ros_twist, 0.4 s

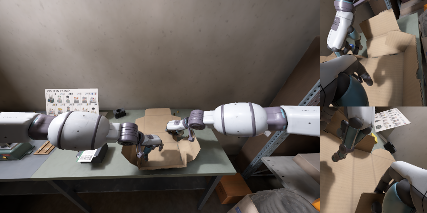R 739 -94 51, 29 -6 -95, 42 91 7, 0, tips 22 46 131, 27 67 138, 9 55 79. L 600 38 40, -1 1 -100, -63 77 1, 51, tips 21 -9 153, 22 -107 155, 8 -54 93. Base. Head 0 33. Camera 214 0 622, 84 0 -54, 0 -100 0

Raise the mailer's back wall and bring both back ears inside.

right_twist: {linear: {x: 0.000, y: 0.000, z: 0.000}, angular: {x: 0.00, y: 0.00, z: 0.00}}
right_gripper: {position: 0.000}
right_thumb: {thumb_x: 0.000, thumb_y: 0.000, thumb_z: 0.000}
right_index: {index_x: 0.000, index_y: 0.000, index_z: 0.000}
right_middle: {middle_x: 0.000, middle_y: 0.000, middle_z: 0.000}
left_twist: {linear: {x: -0.001, y: 0.000, z: -0.064}, angular: {x: 0.00, y: 0.00, z: 0.00}}
left_gripper: {position: 0.052}
left_thumb: {thumb_x: 0.000, thumb_y: 0.000, thumb_z: 0.000}
left_index: {index_x: 0.000, index_y: 0.000, index_z: 0.000}
left_middle: {middle_x: 0.000, middle_y: 0.000, middle_z: 0.000}
cmd_vel: {linear: {x: 0.000, y: 0.000}, angular: {z: 0.000}}
head: {pan: 0.00, tilt: 0.00}
